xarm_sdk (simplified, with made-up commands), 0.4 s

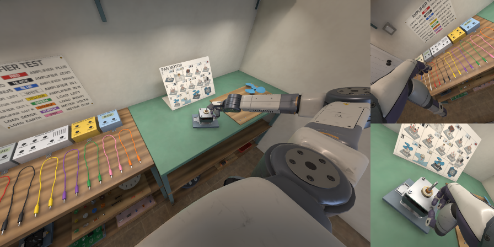R 470 -518 81, 10 2 -99, 91 -41 9, 4, tips 17 33 106, 18 61 108, 6 43 74, -10 40 66, -22 39 59. L 380 400 386, 0 0 -100, -100 0 0, 96, tips 15 12 123, 21 -106 124, 4 -106 125, -13 -107 122, -28 -104 102. Base. Camera 114 -47 612, 55 -40 -73, -59 -81 0
right.set_servo_cartesian([469.6, -517.7, 81.3, 175.1, -3.6, 65.9])
right.set_gripper_position(40)
right.move_thumb(17.0, 32.8, 106.2)
right.move_index(17.8, 61.1, 108.5)
right.move_middle(6.0, 43.5, 73.6)
right.move_ring(-9.7, 40.4, 65.7)
right.move_little(-21.7, 38.9, 59.4)
left.set_servo_cartesian([380.3, 400.2, 385.9, 180.0, 0.0, -89.9])
left.set_gripper_position(850)
left.move_thumb(15.1, 12.0, 123.1)
left.move_index(21.1, -105.7, 124.2)
left.move_middle(4.0, -106.2, 125.3)
left.move_ring(-12.5, -106.9, 121.5)
left.move_little(-28.1, -104.4, 102.2)
base.move(0.0, 0.0, 0.0)

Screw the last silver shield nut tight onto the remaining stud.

right.set_servo_cartesian([469.7, -517.8, 81.1, 175.1, -3.6, 65.0])
right.set_gripper_position(0)
right.move_thumb(17.3, 34.1, 106.4)
right.move_index(18.7, 53.6, 107.7)
right.move_middle(5.8, 43.0, 73.7)
right.move_ring(-9.7, 40.4, 65.2)
right.move_little(-21.6, 38.8, 58.9)
left.set_servo_cartesian([380.5, 400.2, 385.8, 180.0, 0.0, -90.0])
base.move(0.0, -0.1, 0.0)
